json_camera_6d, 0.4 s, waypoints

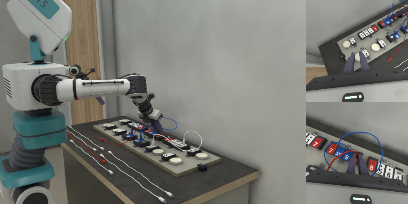R 40 161 1584, 41 68 61, 76 12 -64, 11. L -321 3 1825, 59 76 27, 19 20 -96, 19. Base. Camera 554, -3 -98 -21
{"right": {"position": [0.040, 0.161, 1.584], "rotation": [0.510, -0.721, 0.469, 0.759, 0.120, -0.641], "gripper": 0.011}, "left": {"position": [-0.321, 0.003, 1.825], "rotation": [0.787, -0.617, 0.032, 0.193, 0.196, -0.962], "gripper": 0.019}, "base": [0.000, 0.000, 0.000]}

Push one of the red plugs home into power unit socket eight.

{"right": {"position": [0.037, 0.182, 1.585], "rotation": [0.516, -0.710, 0.479, 0.759, 0.120, -0.640], "gripper": 0.000}, "left": {"position": [-0.320, 0.003, 1.826], "rotation": [0.788, -0.615, 0.035, 0.195, 0.196, -0.961], "gripper": 0.019}, "base": [0.000, 0.000, -0.001]}
